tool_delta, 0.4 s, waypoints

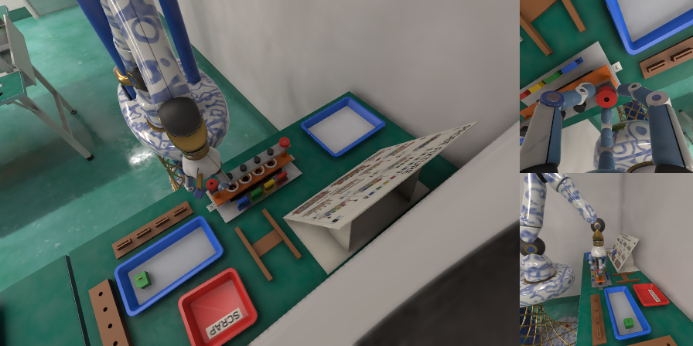R -161 556 319, 0 100 1, -91 -1 40, 39, tips 0 -27 146, 24 14 147, -24 14 146. Base. Camera 678, -5 85 53, 100 5 0

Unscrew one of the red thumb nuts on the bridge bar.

R500500500500500500472t500514500i487493500m512493500 B500500500
